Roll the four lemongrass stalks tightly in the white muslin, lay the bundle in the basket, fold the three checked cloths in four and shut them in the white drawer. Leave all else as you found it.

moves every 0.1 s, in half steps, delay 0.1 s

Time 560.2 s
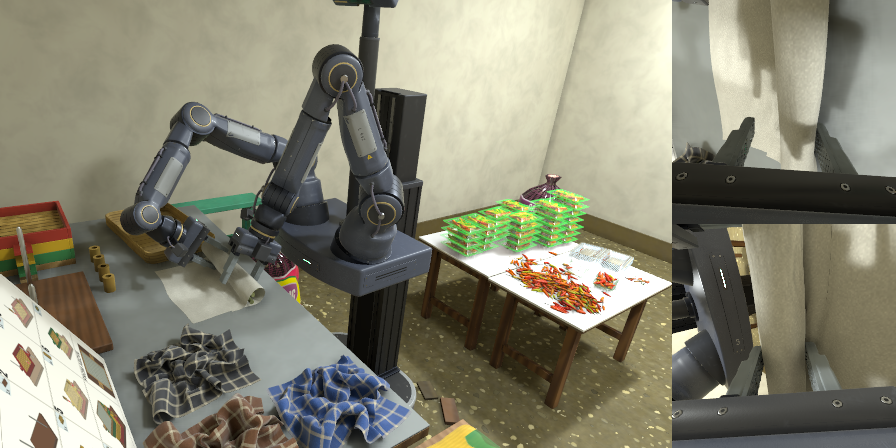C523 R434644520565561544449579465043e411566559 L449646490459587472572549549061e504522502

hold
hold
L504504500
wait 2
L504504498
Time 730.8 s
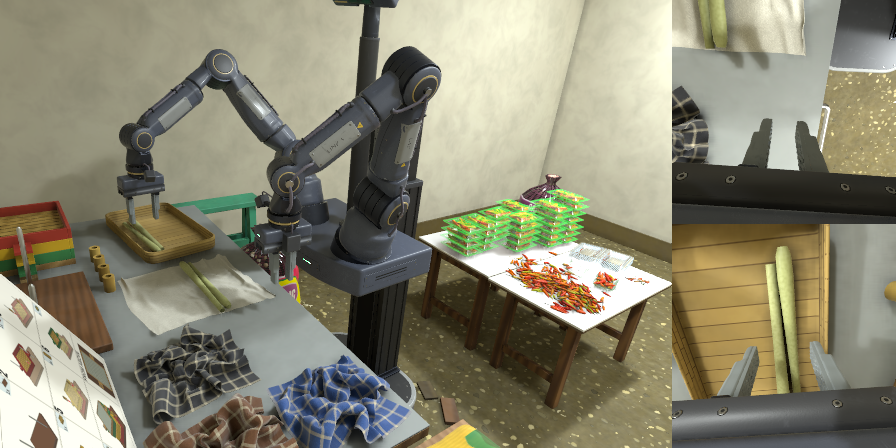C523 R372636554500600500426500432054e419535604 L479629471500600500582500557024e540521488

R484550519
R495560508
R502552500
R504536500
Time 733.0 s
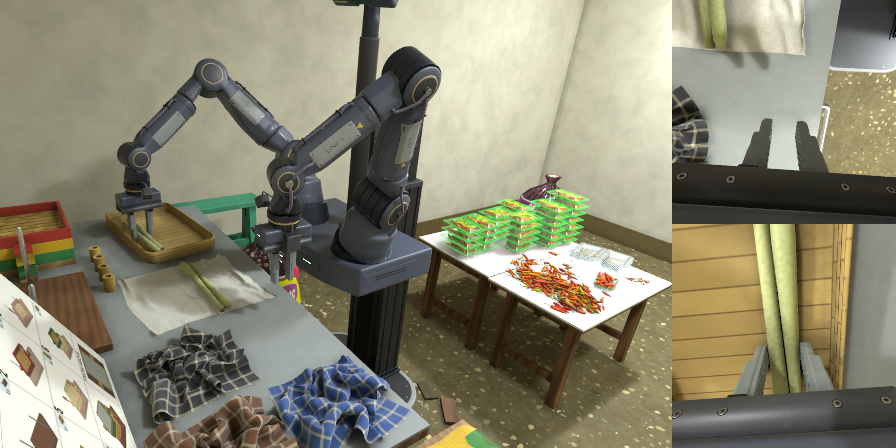C523 R369650557500600500427500432032e412542603 L479629471500600500582500557024e540521488

R502500498500500502496
hold
R504500500502500500496
hold
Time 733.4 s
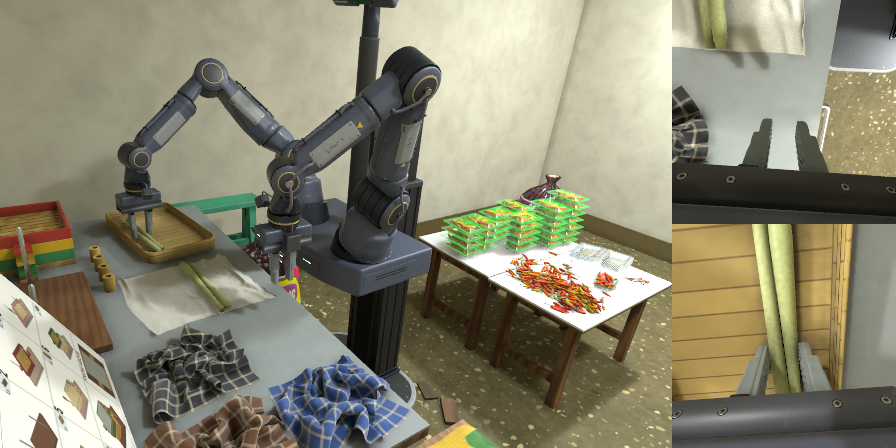C523 R368650557500600500427500432030e412541603 L479629471500600500582500557024e540521488

R504500500500500500500
hold
hold
hold
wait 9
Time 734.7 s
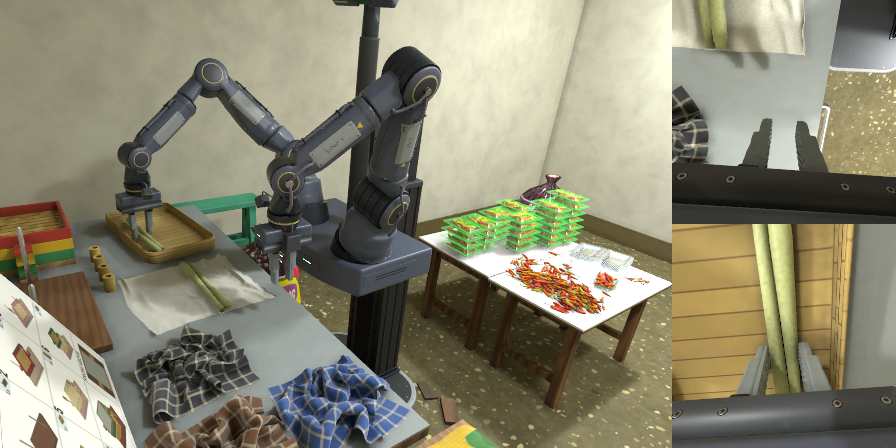C523 R369650557500600500427500432030e412541603 L479629471500600500582500557024e540521488

hold
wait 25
R502482500
R502462498
R504442498
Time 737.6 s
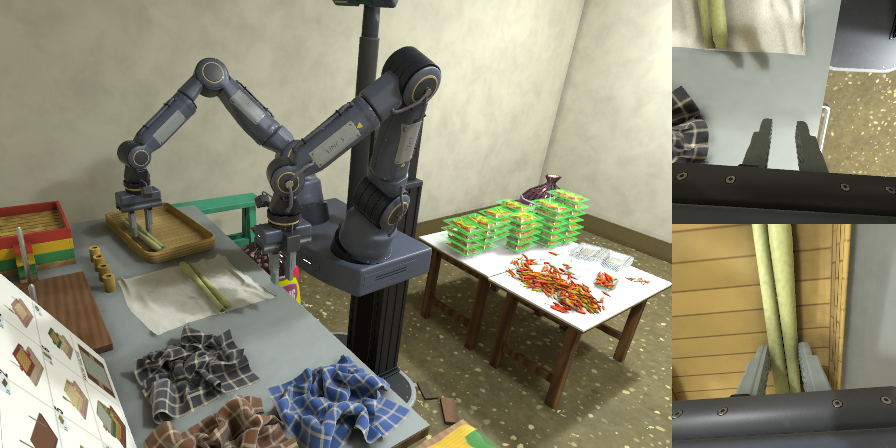C523 R368647557500600500427500432030e413541604 L479629471500600500582500557024e540521488

R509434495
R517440486
R529456473
R542476462500502500500
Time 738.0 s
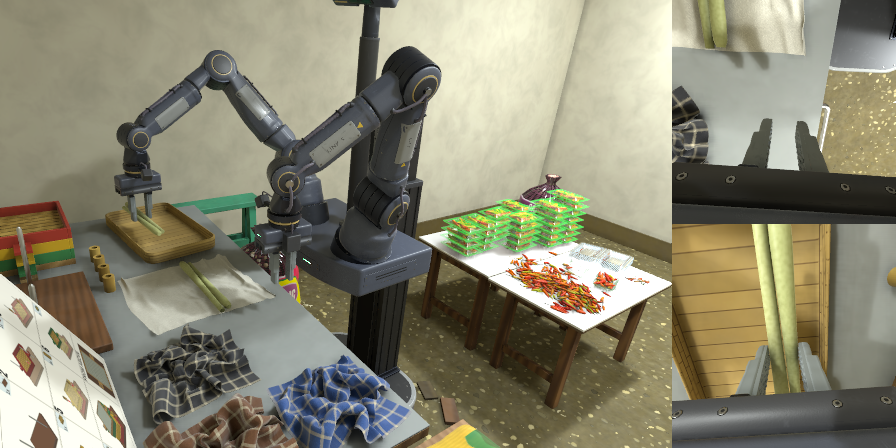C523 R371635555500600500427500432030e418536606 L479629471500600500582500557024e540521488

R551490452
R555496447500502500500
R557498445
R559500443500502500500
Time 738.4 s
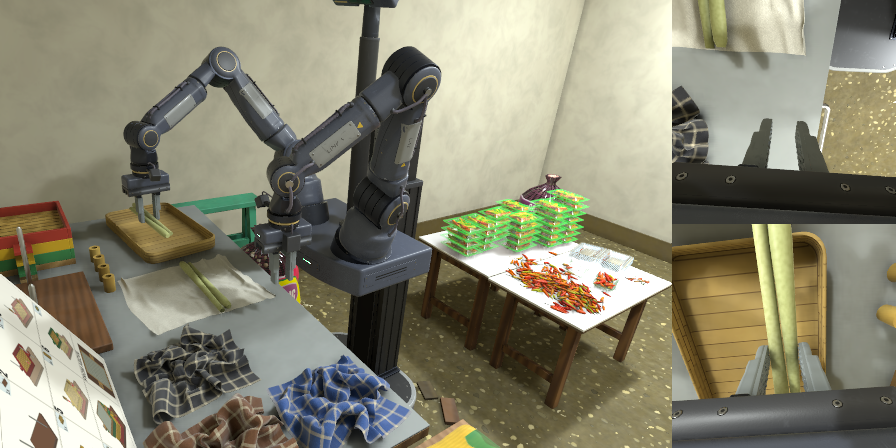C523 R380633545500600500426500433030e421533602 L479629471500600500582500557024e540521488

R559502443e489512465
R560502441500502500500
R559500443500502500500
R557500445500502500500
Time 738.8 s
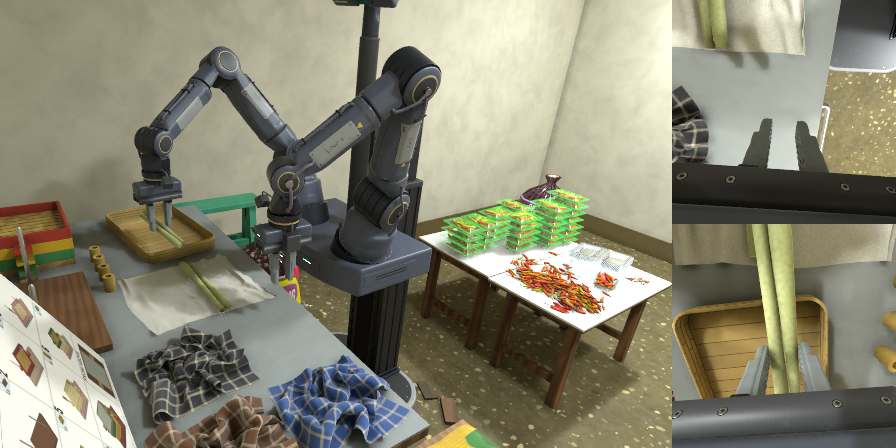C523 R392633533500600500425500434030e422533596 L479629471500600500582500557024e540521488

R559500443500502500500
R557500443500502500500
R559500443500502500500
R559502443500502500500
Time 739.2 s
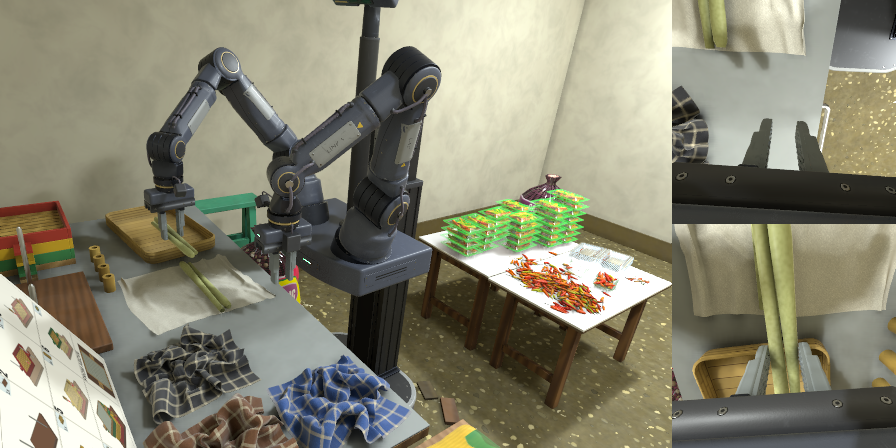C523 R404633521500600500424500435030e424533588 L479629471500600500582500557024e540521488

R559502443500502500500
R557500443500502500500
R557500445500502500500
R557500443
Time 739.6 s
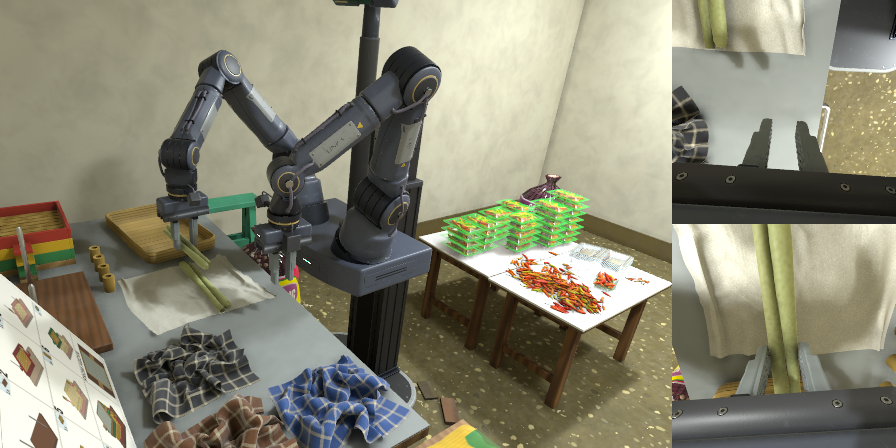C523 R416633509500600500423500436030e426534578 L479629471500600500582500557024e540521488

R557504445498502500500
R551510450
R544518460500502500500
R529536473
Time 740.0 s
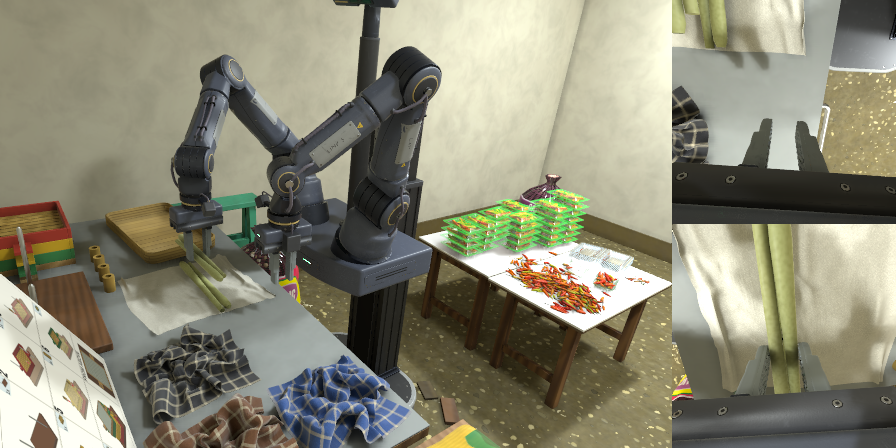C523 R426634498500600500422500437030e430536568 L479629471500600500582500557024e540521488

R518552484
R509552495
R504536500
R502518500
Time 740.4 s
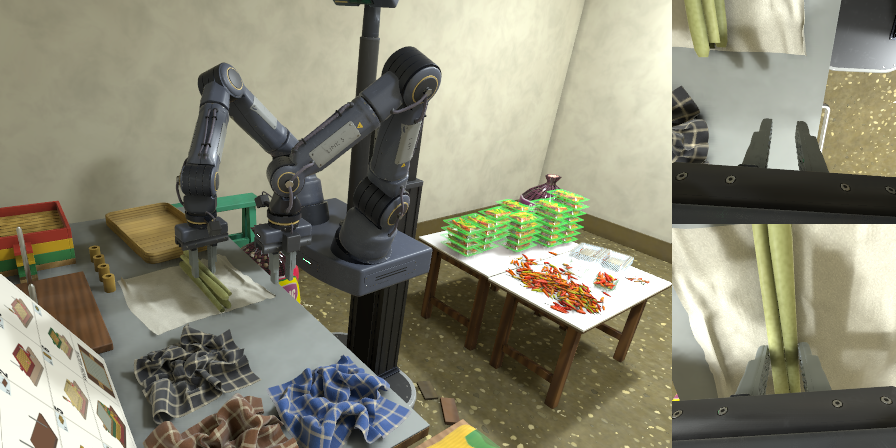C523 R429643496500600500422500437030e430540561 L479629471500600500582500557024e540521488

hold
hold
hold
hold
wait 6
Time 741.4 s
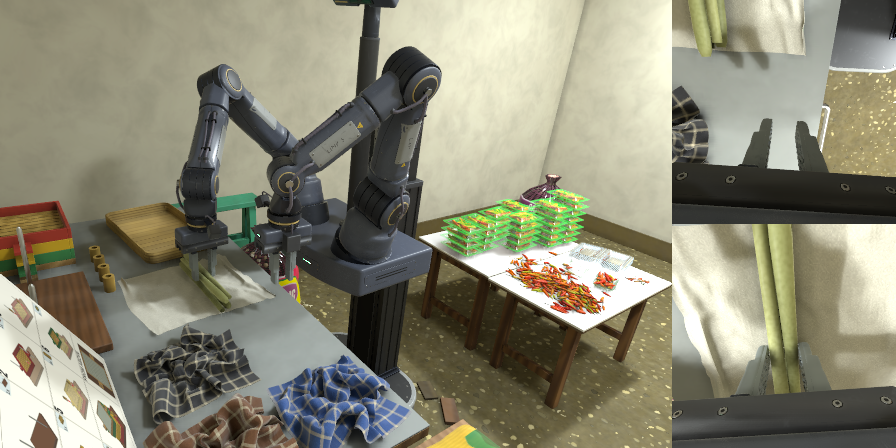C523 R429645496500600500422500437030e430541560 L479629471500600500582500557024e540521488

hold
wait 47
R504504500
R504508500
R502512500
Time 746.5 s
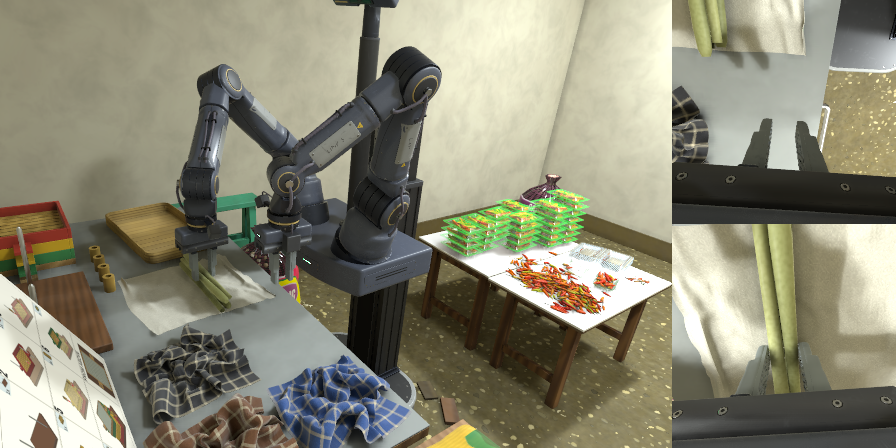C523 R429645496500600500422500437030e430541560 L479629471500600500582500557024e540521488

R502510500
R502506500
hold
hold
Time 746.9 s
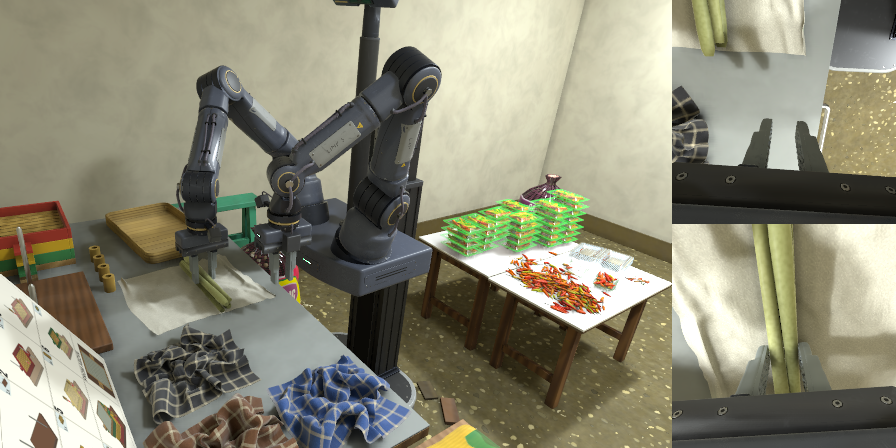C523 R429647496500600500422500437030e430542560 L479629471500600500582500557024e540521488

hold
hold
hold
hold
R502502500500500500510
R502502500500500500506
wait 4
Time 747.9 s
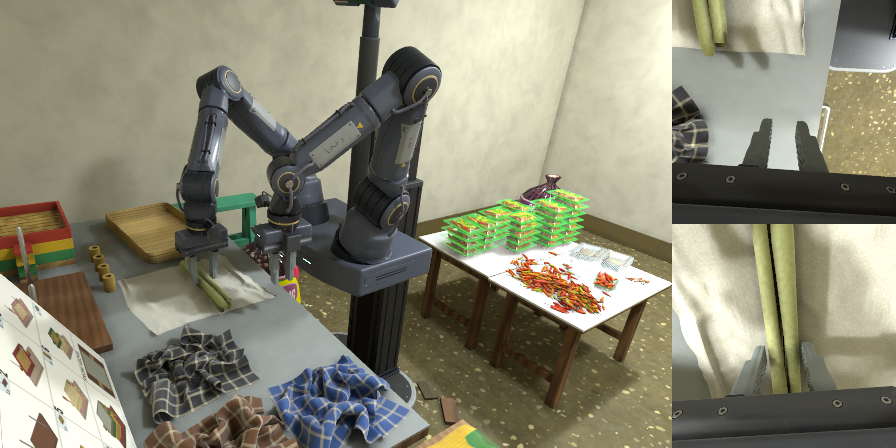C523 R429647496500600500422500437040e430542560 L479629471500600500582500557024e540521488

hold
hold
R504504500
R504506500
R504510500
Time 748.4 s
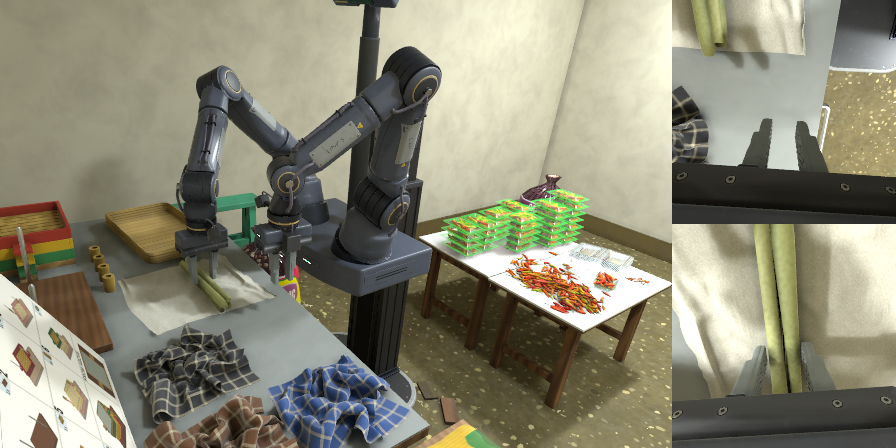C523 R429647496500600500422500437036e430542560 L479629471500600500582500557024e540521488

R502514500
R502516500
R502514500
R504510500
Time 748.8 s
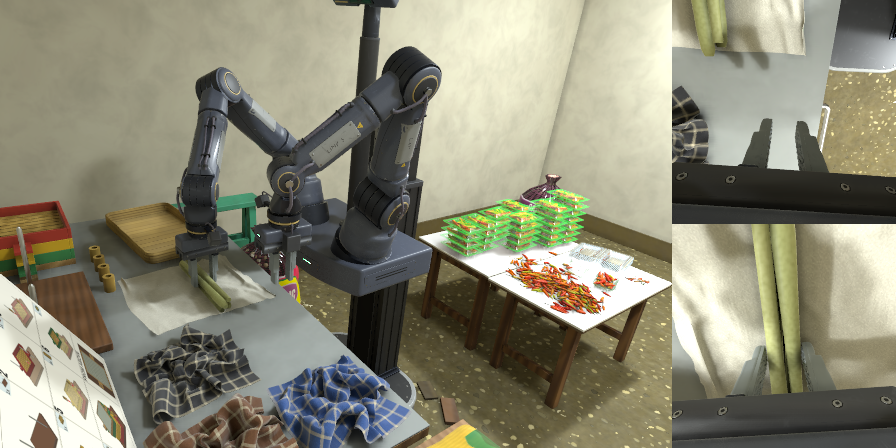C523 R429649496500600500422500437036e429543559 L479629471500600500582500557024e540521488

R502508500
hold
hold
hold
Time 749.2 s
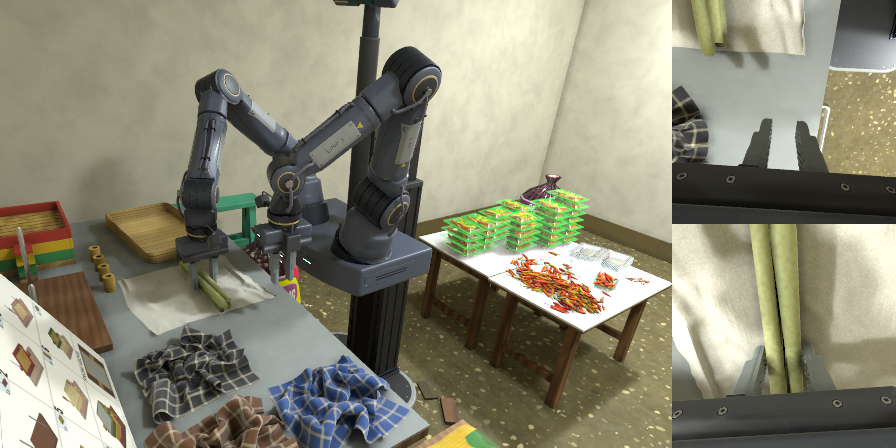C523 R429651496500600500422500437036e429544558 L479629471500600500582500557024e540521488

R504500500500500502506
hold
hold
hold
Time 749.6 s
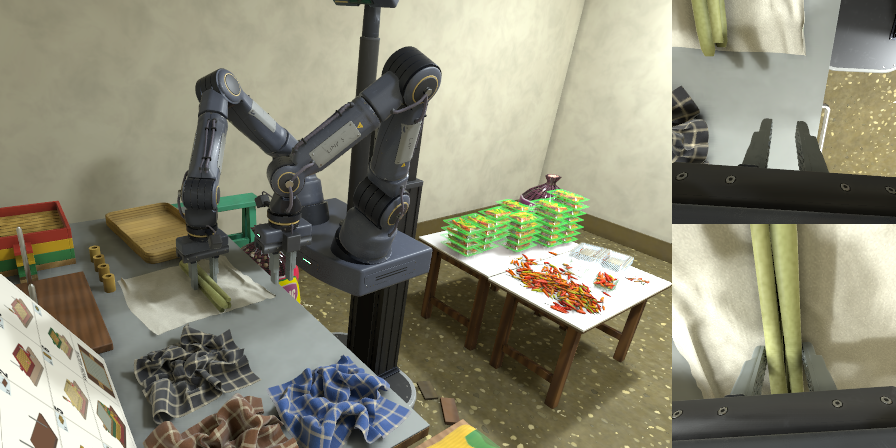C523 R429651496500600500422500437042e429543558 L479629471500600500582500557024e540521488

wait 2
R502490498
R504476500
R504460500
R504454500
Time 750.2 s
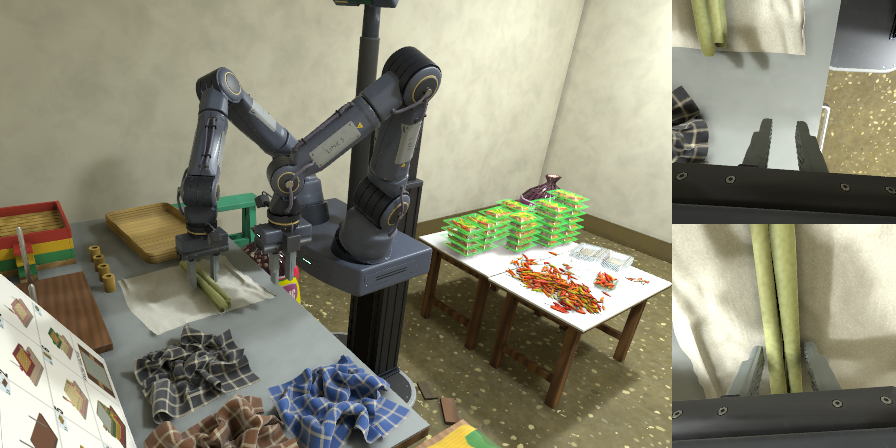C523 R429648496500600500422500437042e430542559 L479629471500600500582500557024e540521488

R504450502
R505456509
R510470521
R513484531
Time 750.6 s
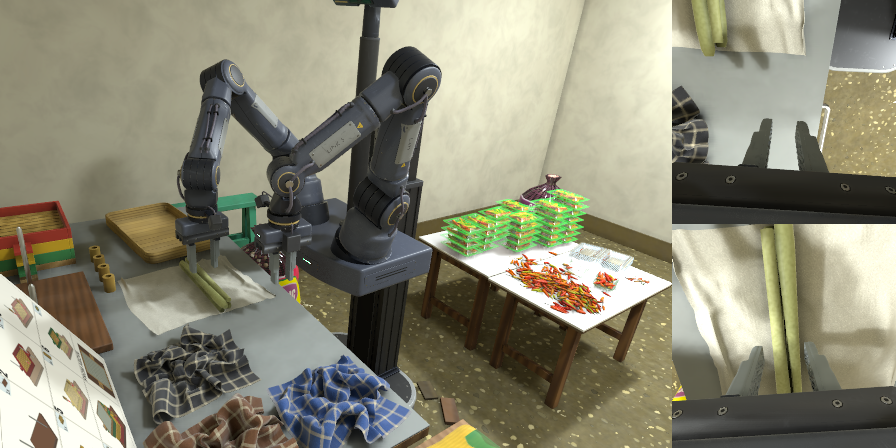C523 R429638496500600500422500437042e431538564 L479629471500600500582500557024e540521488

R510496525
hold
hold
hold
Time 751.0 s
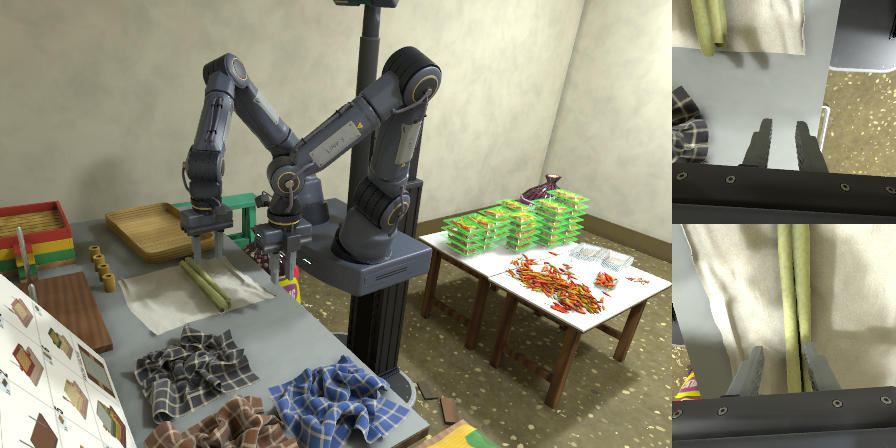C523 R431636501500600500422500437042e432535567 L479629471500600500582500557024e540521488

R510500521498500502496 L497506512
R516500542 L490510525500498502500
R517500554498500504500 L480514540
R517502552500500504496 L474516548498496504500
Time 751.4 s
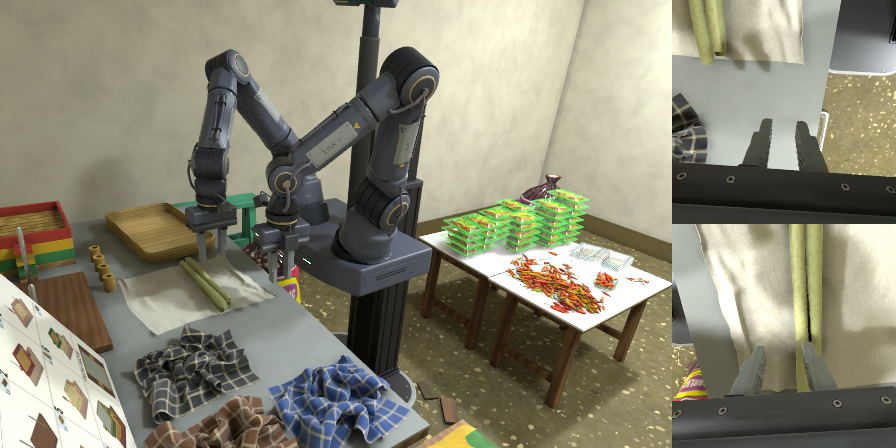C523 R432636506499600499422498437038e433533571 L477630474499600500582501557024e539521487

R517502552 L471520556498496504500
R518502550498500502496 L471518556498496504500
R517502552 L471520556500496502500
R518502550498500502496 L473518554500496502500
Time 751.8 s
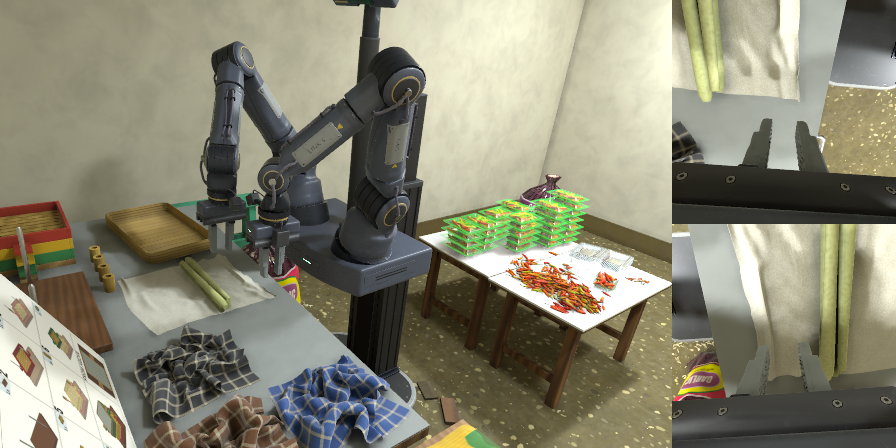C523 R435636517497600497422496437030e435528578 L470634486498600498580503559024e533521487

R516510542 L475520550498496504500
R513520533 L478522544498496504500
R508532517 L483534533500496502500
R505542507 L488542523
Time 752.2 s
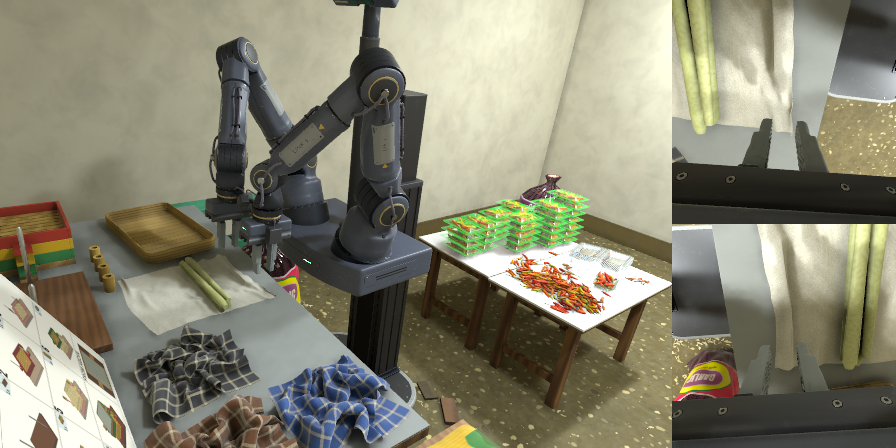C523 R438639525496600496422495438026e437525584 L465638496496600497578505562024e524522487

R504536500 L497538512
R504524500500500502497 L502528504
R504514500 L504516500
hold
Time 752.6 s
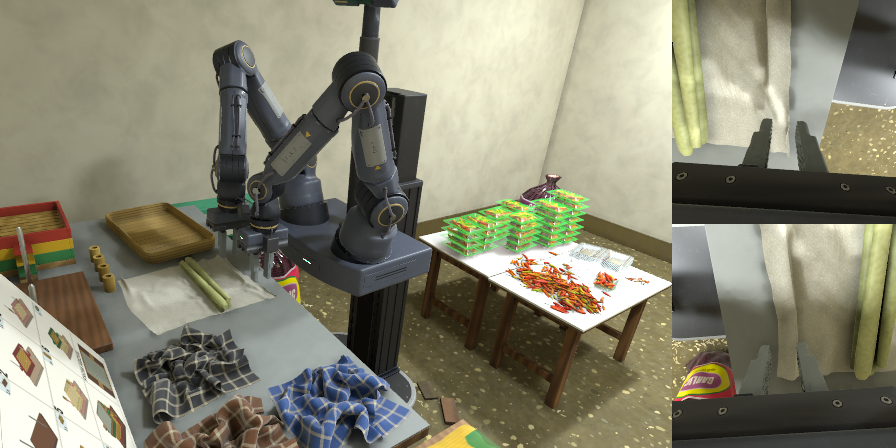C523 R438645526496600497422494438026e436527579 L463645498496600497578505562024e515524486

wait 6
L502502498
hold
hold
L502502500
hold
hold
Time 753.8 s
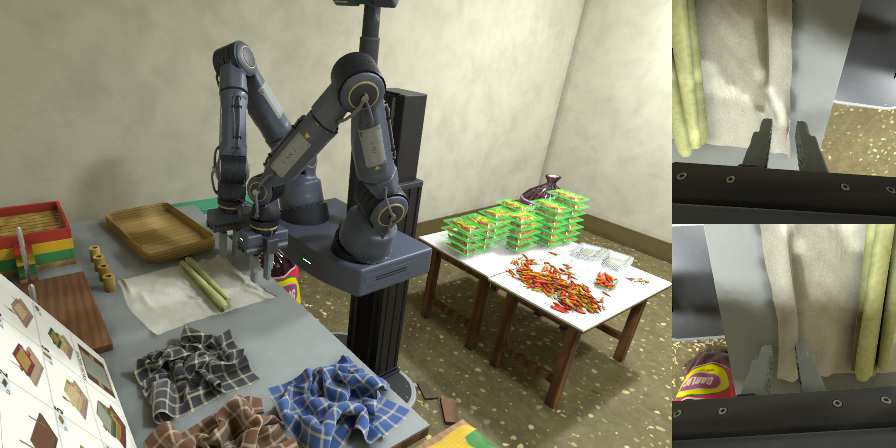C523 R438645526496600497422494438023e436527579 L463645498496600497578505562024e514525486

R502506498 L502506500
R502510498 L502512498
R500516498 L502518498
R500520498 L502520498
R500522498 L502522500
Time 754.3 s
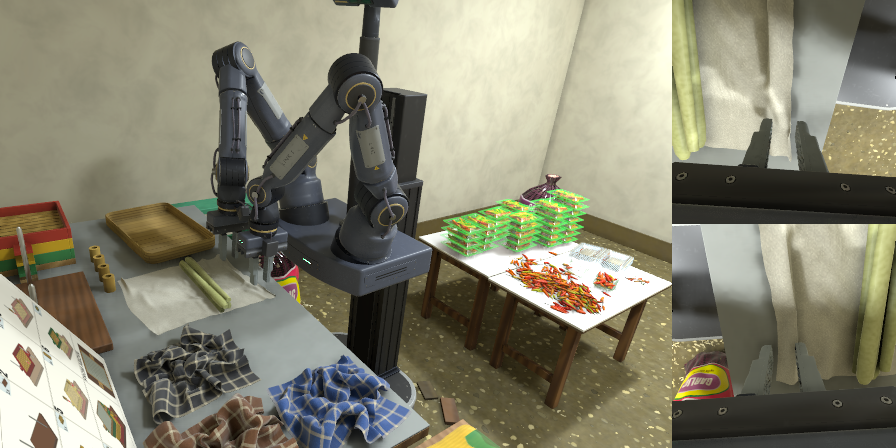C523 R438647525496600497422494438023e435528577 L463647497496600497578505562024e513526485

R502522498 L502522498
R502518498 L502518500
R502512500 L502512500
hold
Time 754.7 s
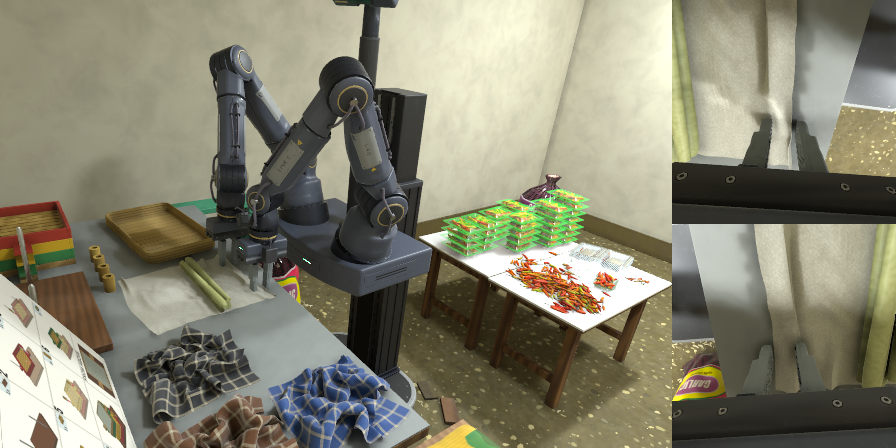C523 R437651525496600497422495437023e435530574 L463651497496600497578505562024e509527485

R502504500 L502504498
hold
hold
R500504498500500500494 L500504498500500500494
R498504498 L496504496
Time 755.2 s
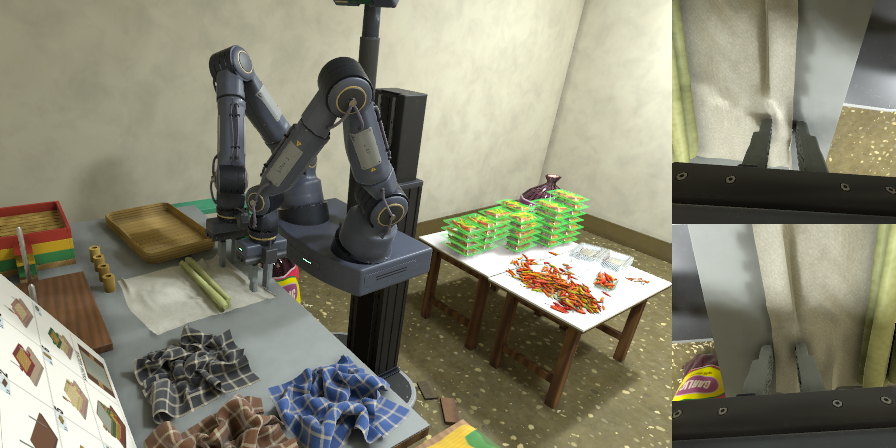C523 R437651525496600497422495437023e434530574 L463651497496600497578505562025e508527485

R494504495 L495504493
R493504493 L495504493
R495504493500500502494 L498502496500500502494
L498502496
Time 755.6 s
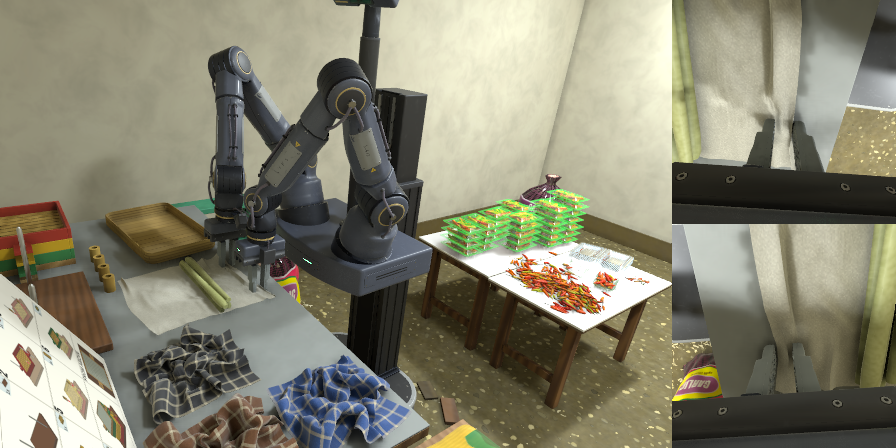C523 R436651525496600497422495437018e434530574 L462651497497600497578504562019e508528484

R500504498500500502495 L500502498498500502495
hold
R504504500500500500497 L504504500500500500497
hold
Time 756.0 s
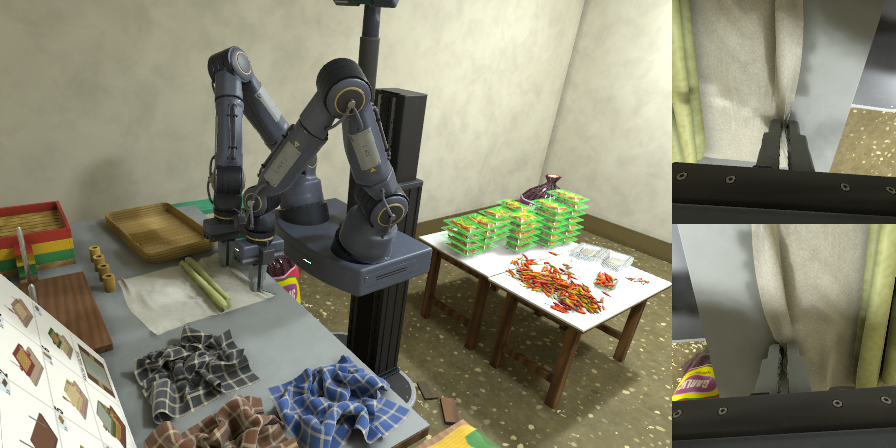C523 R436651524496600497422495437006e434531574 L461651496496600497578505562007e508528485

L504504498500500500497
hold
R504504502500502500497
L504504500500500500504
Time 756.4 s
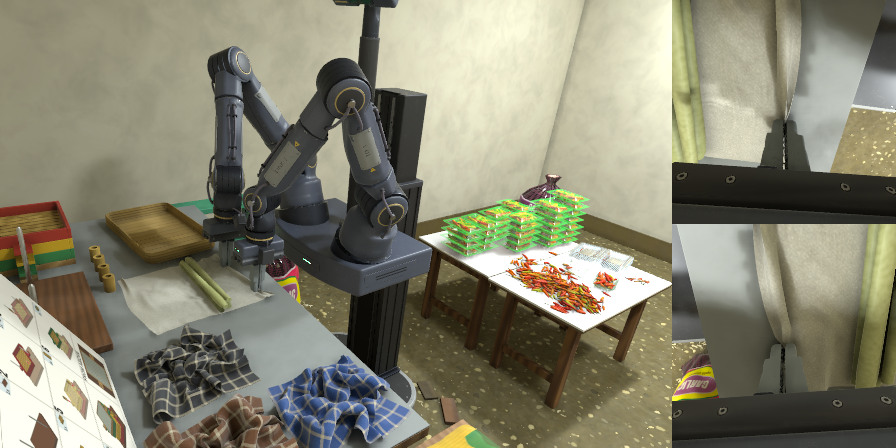C523 R436651524496600497422495438002e434531574 L461651496496600497578505562002e508528484

R504504500500500500500
R504504500500500500504
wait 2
R502498500 L502496498
R498490498 L499490494
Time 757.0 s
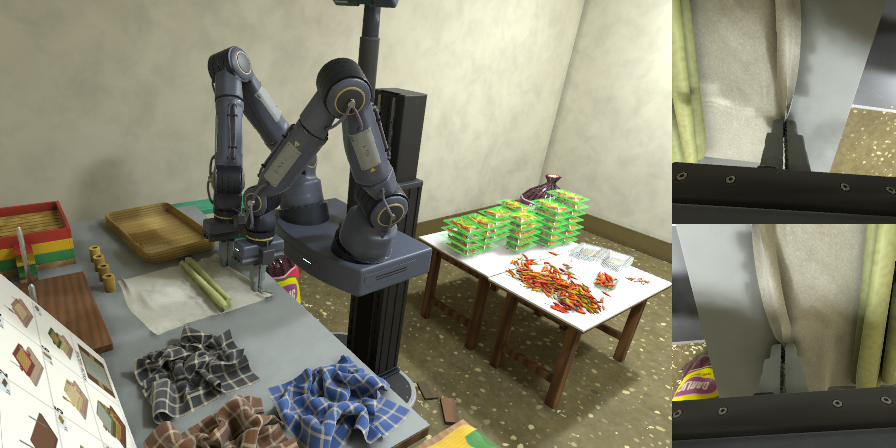C523 R436651524496600496422494438002e434530574 L461651496496600497578506562002e508528485

R495480493 L493480491
R493474491 L489474491
R491474489 L489474489
R489478489 L487476487
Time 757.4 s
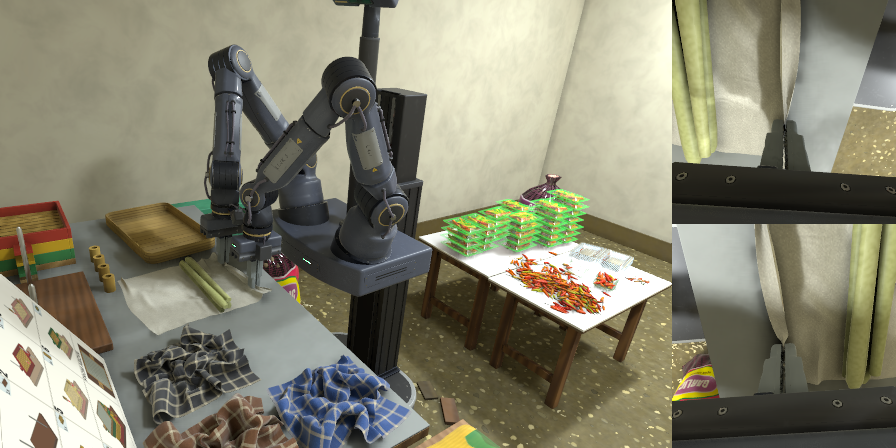C523 R434648523496600496422494438002e433529577 L459647495496600497578505562002e511527484

R487478489 L485478487
R487478489 L485478489
R487480489 L487478489
R489482489 L487478489
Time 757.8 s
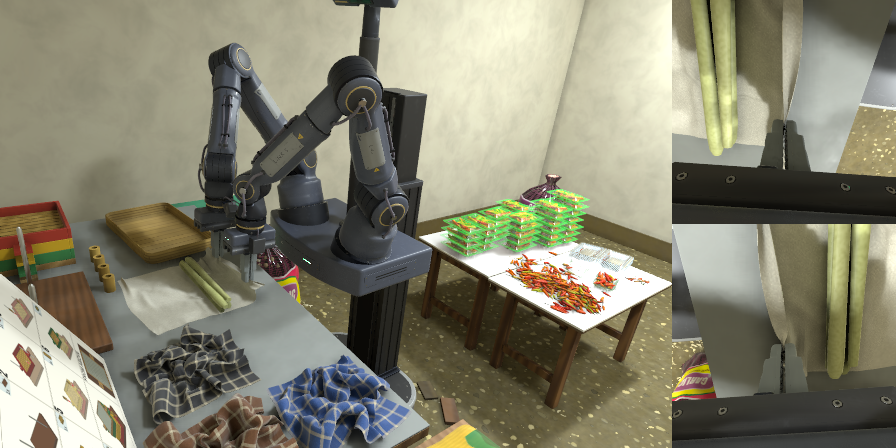C523 R431643521496600496422495438002e433529579 L456642492496600497578505562002e513526484

R493486491 L493486491
R495490493 L495492493
R498496496 L498498496
hold
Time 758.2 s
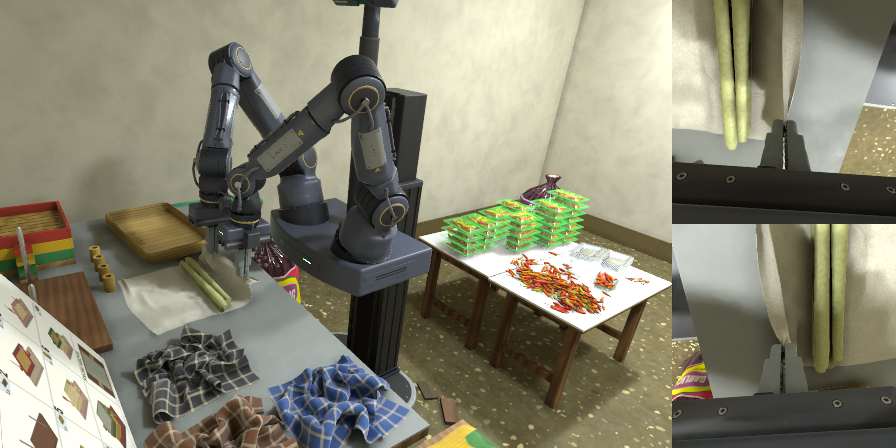C523 R429639519496600496422495438002e433529580 L453639490496600497578505562002e515526483

hold
R504502500
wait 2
R500498498502500498500 L500496498502500498500
R497494494505500494500 L495492493504500496500
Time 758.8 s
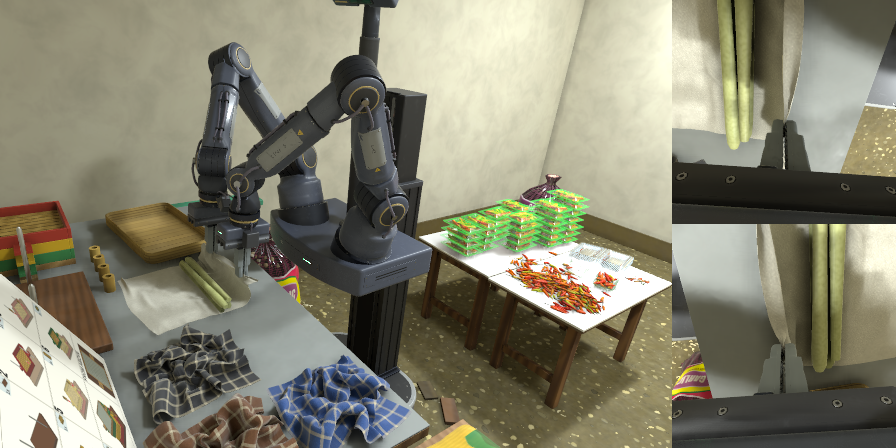C523 R429639519496600496422495438002e433529580 L453639490496600497578505562002e515526483

R491490491507500493500 L491490491505500494500
R487488491509500491500 L489488489507500493500
R487488489509500491500 L487486489507500491500
R487492487509500491500 L485488487507500491500
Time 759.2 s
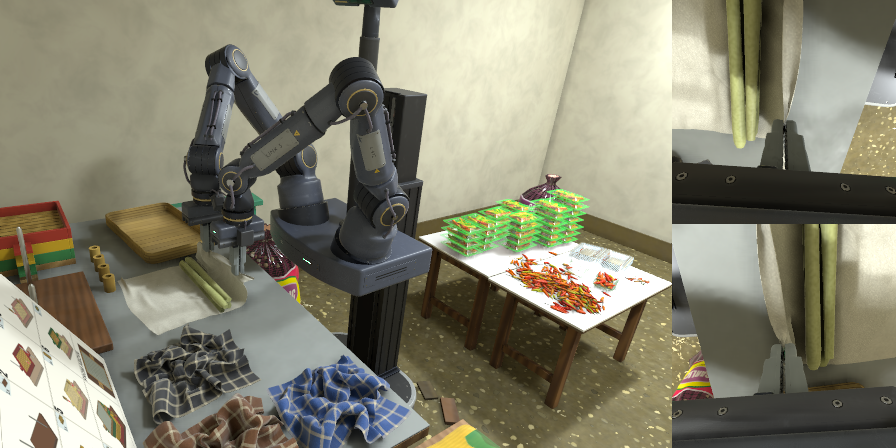C523 R426637517501600501422501438002e430530580 L451636489500600500578500562002e514527482

R487494487507500489500 L485490487507500491500
R485494487507500489500 L485492487509500491500
R485496487507500491500 L485494485509500491500
R485498485509500491500 L485496485509500491500
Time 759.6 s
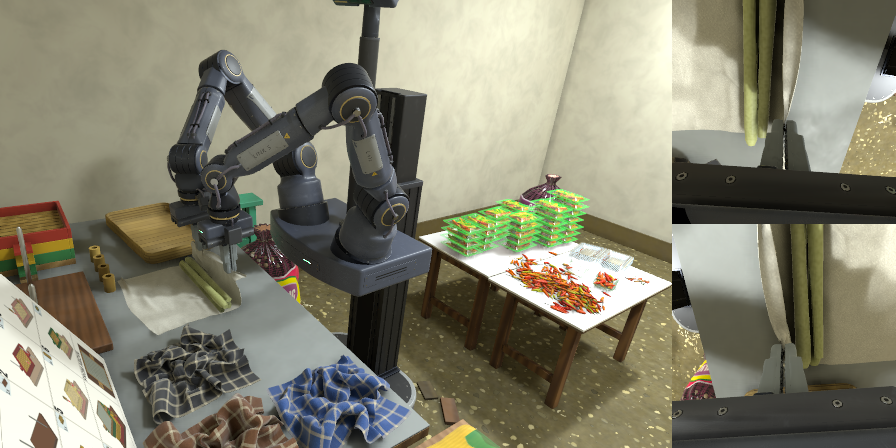C523 R423635514509599506422511438002e426534577 L447634486507600506578491562002e510530479

R487500487509500489500 L483498484509500491500
R487502489509500489500 L483500486507500489500
R489506489509500489500 L485504487507500487500
R489508489511500489500 L487508487509500487500
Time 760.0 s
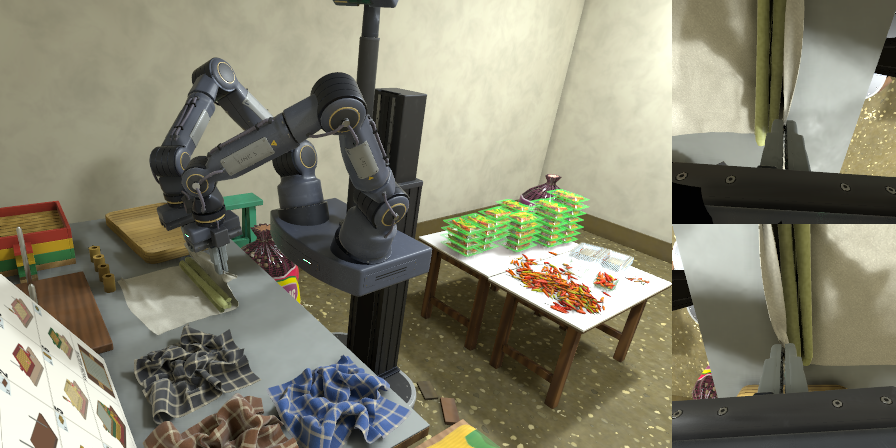C523 R419635512517598513423521439002e423539573 L443633483514598512577481561002e505534476

R491508489511500489500 L487510487511500489500
R491508489509500489500 L489512487511500489500
R491510491509500487500 L489512489511500487500
R493512493509500487500 L491514489509500487500
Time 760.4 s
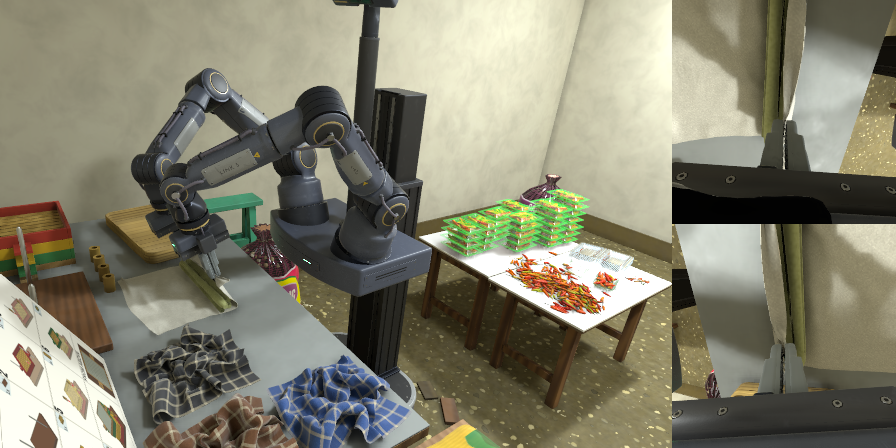C523 R417636509525595520426532441002e420546567 L440634480523595519575470559002e498541473

R495512493511500489500 L491514491509500487500
R495512493511500489500 L493516491509500487500
R495514493509500489500 L493518491511500487500
R494514495509500487500 L495518493511500489500
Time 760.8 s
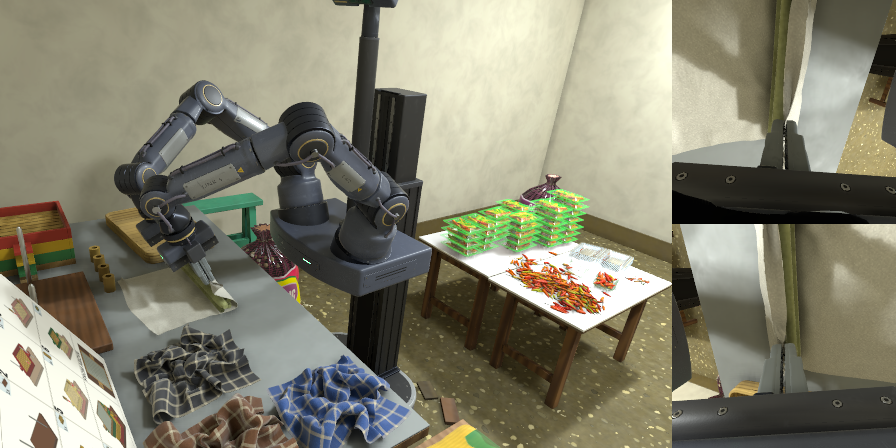C523 R414638508533590527429543444002e417553562 L437637478533591526571458557002e491549471

R496514496509500487500 L497518494509500489500
R498514496511500489500 L498520496509500487500
R500514496511500489500 L498520496511500487500
R500514496509500489500 L500522496511500487500
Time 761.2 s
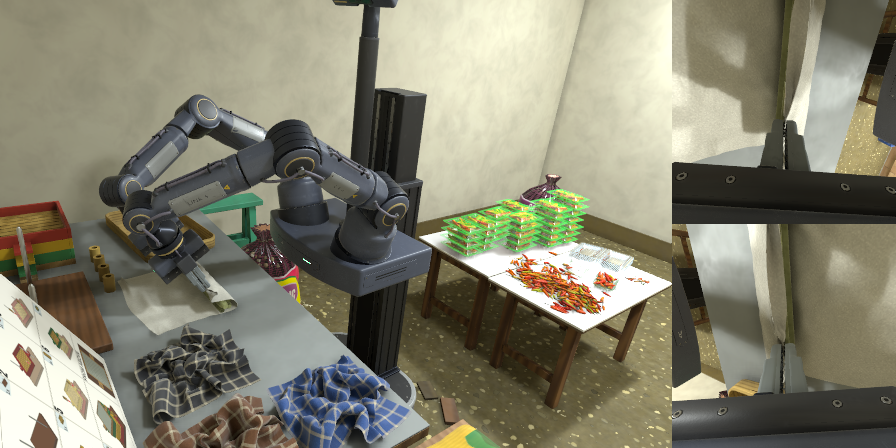C523 R413641507541585533433553447002e416561557 L435641477541585532567448553002e485557470

R500514498509500489500 L502522498509500489500
R500514500509500489500 L504520500509500489500
R502510500507500491500 L504516500507500491500
R504508502505500494500 L504512500505500494500
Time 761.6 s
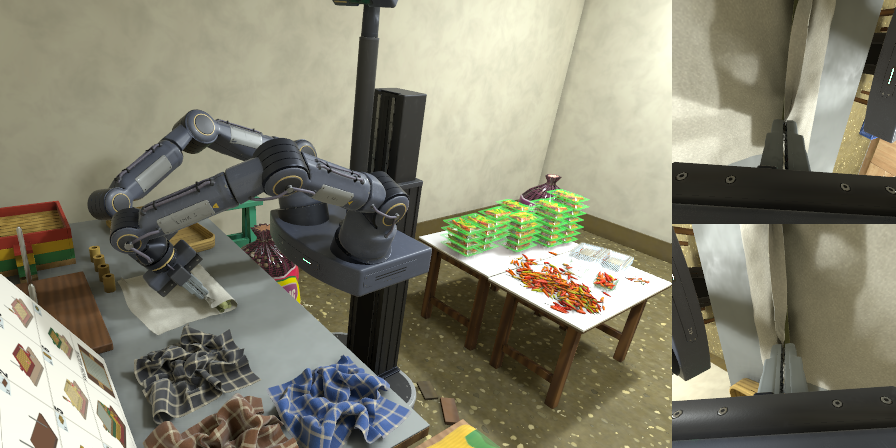C523 R412644506548579539438562451002e415570552 L435645476548579538562438549002e479566469

hold
hold
hold
hold
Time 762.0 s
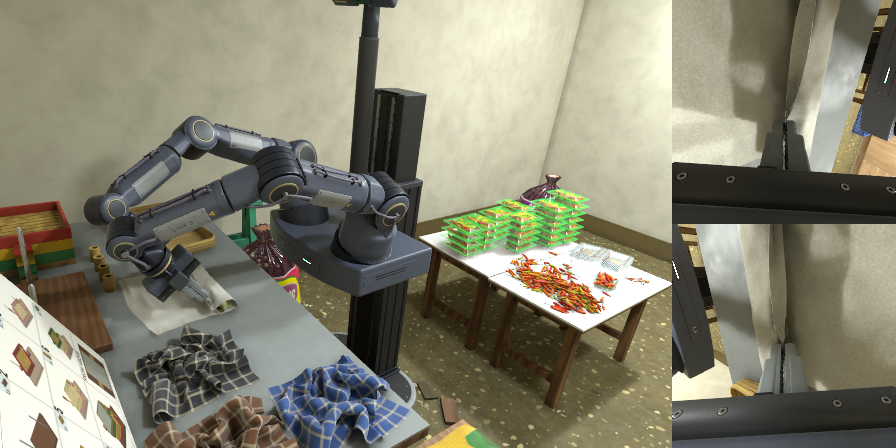C523 R412645506550577540440564453002e415573551 L435646476550577540560436548002e478568469

hold
R504502500 L504502500
hold
R502504500 L504504500
R502506500 L504504500
R502508500 L502504500
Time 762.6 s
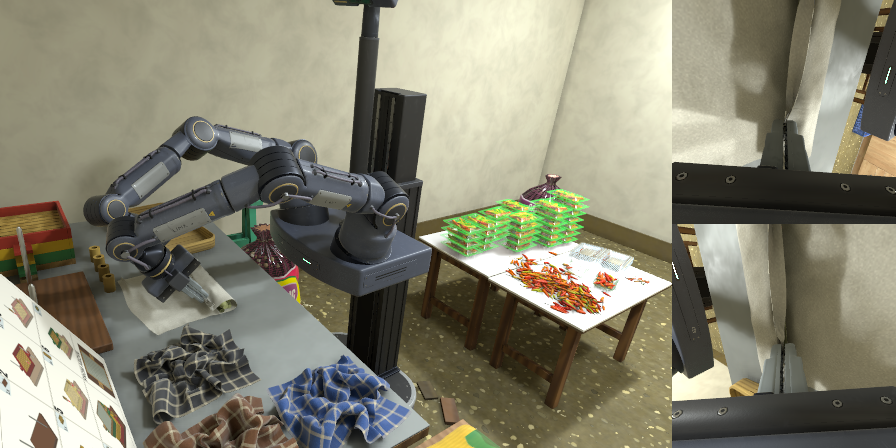C523 R412645506550577540440564453002e415573550 L435646476550577540560436548002e478569469

R504508500
R504506502 L504502500
L504502500
hold
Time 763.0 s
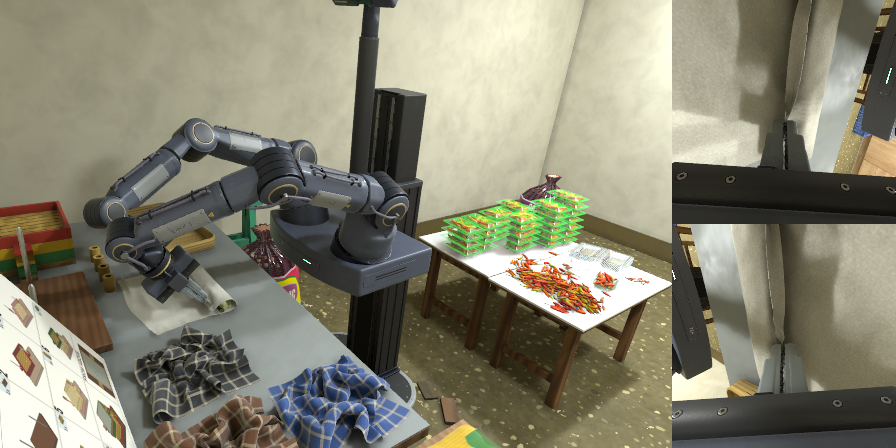C523 R412646505550577540440564453002e415574550 L434647476550577540560436548002e477569469

L504502500
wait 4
L506500501
hold
hold
